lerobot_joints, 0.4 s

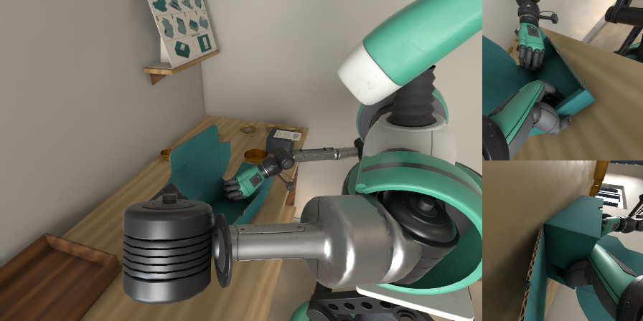R joints 12 47 -30 123 36 -36 -68, 499 -118 33, 84 -5 -53, -1 99 -10, 0, tips 18 45 123, 21 57 126, 5 53 125, -13 49 121, -28 51 109. L joints 112 40 -128 96 -48 41 112, 472 103 27, 3 9 -100, 11 99 9, 21, tips 16 -30 122, 20 -65 124, 4 -65 123, -12 -68 122, -27 -70 109. Torso joints 216. Base. Camera 126 541 628, 38 -76 -52, -90 -44 -1
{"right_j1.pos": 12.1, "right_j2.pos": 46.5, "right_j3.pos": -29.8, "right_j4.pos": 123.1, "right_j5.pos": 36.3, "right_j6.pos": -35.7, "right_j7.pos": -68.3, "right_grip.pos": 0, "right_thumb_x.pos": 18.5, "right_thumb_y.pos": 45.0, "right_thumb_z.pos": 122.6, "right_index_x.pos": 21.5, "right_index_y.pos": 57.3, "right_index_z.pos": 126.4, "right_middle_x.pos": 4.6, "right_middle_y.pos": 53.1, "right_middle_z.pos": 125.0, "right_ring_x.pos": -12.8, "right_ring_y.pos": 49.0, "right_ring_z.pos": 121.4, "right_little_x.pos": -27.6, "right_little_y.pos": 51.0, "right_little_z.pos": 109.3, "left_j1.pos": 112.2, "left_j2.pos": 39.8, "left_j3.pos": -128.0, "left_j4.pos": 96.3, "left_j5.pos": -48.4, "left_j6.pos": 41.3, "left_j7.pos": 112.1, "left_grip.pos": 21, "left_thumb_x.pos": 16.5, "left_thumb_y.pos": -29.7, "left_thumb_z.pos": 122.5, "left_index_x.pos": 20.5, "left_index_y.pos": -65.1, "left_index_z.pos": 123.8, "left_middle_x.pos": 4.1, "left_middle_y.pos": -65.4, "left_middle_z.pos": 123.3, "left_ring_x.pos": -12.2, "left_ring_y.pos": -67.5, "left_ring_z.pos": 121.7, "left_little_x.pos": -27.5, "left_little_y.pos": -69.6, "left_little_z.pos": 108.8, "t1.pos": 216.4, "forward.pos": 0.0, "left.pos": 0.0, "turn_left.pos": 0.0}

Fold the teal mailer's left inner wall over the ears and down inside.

{"right_j1.pos": 11.0, "right_j2.pos": 46.5, "right_j3.pos": -30.1, "right_j4.pos": 122.3, "right_j5.pos": 35.1, "right_j6.pos": -32.4, "right_j7.pos": -69.7, "right_grip.pos": 0, "right_thumb_x.pos": 17.6, "right_thumb_y.pos": 79.3, "right_thumb_z.pos": 101.5, "right_index_x.pos": 19.0, "right_index_y.pos": 31.5, "right_index_z.pos": 114.2, "right_middle_x.pos": 5.1, "right_middle_y.pos": 44.5, "right_middle_z.pos": 120.0, "right_ring_x.pos": -12.1, "right_ring_y.pos": 45.7, "right_ring_z.pos": 119.7, "right_little_x.pos": -27.1, "right_little_y.pos": 51.2, "right_little_z.pos": 109.5, "left_j1.pos": 108.5, "left_j2.pos": 42.7, "left_j3.pos": -124.2, "left_j4.pos": 94.4, "left_j5.pos": -44.6, "left_j6.pos": 44.3, "left_j7.pos": 104.3, "left_grip.pos": 0, "left_thumb_x.pos": 18.9, "left_thumb_y.pos": -65.6, "left_thumb_z.pos": 107.4, "left_index_x.pos": 19.8, "left_index_y.pos": -42.7, "left_index_z.pos": 117.6, "left_middle_x.pos": 4.1, "left_middle_y.pos": -52.9, "left_middle_z.pos": 120.8, "left_ring_x.pos": -12.1, "left_ring_y.pos": -60.6, "left_ring_z.pos": 121.6, "left_little_x.pos": -27.5, "left_little_y.pos": -62.6, "left_little_z.pos": 108.8, "t1.pos": 216.0, "forward.pos": 0.1, "left.pos": 0.0, "turn_left.pos": 0.0}
